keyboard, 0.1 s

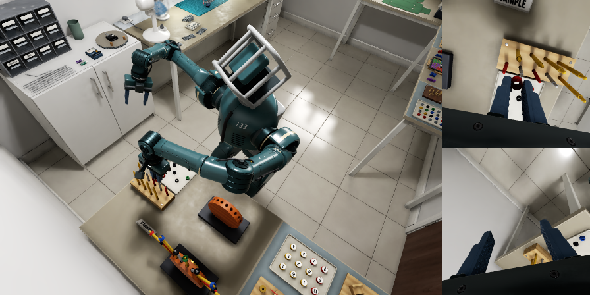R -336 796 809, -27 94 -21, 90 32 28, 67. L -194 847 453, -4 100 -7, -82 1 57, 17. Base. Camera 1036, 5 81 58, 100 -7 0

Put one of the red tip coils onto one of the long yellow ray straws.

L> a3 s5 x6
